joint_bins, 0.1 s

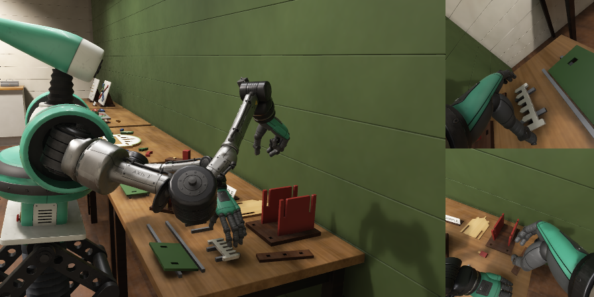R joints 73 44 -37 97 68 -88 47, 569 -168 322, -7 40 -91, 100 -1 -8, 29, tips 15 25 124, 24 68 125, 7 69 125, -10 41 66, -21 39 60. L joints 54 8 -57 83 65 -71 -35, 451 -132 60, 1 -3 -100, 0 100 -3, 96, tips 15 27 114, 21 -121 114, 4 -122 116, -12 -122 112, -28 -117 92. Torso joints 259. Base. Camera -6 -1086 576, 42 88 -23, 90 -43 2

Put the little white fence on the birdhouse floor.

128 128 128 128 128 128 128 75 128 128 128 128 128 128 128 128 128 128 128 128 128 128 128 125 128 128 126 129 132 122 255 128 128 128 128 128 128 128 128 128 128 128 128 128 128 128 128 128 128 128
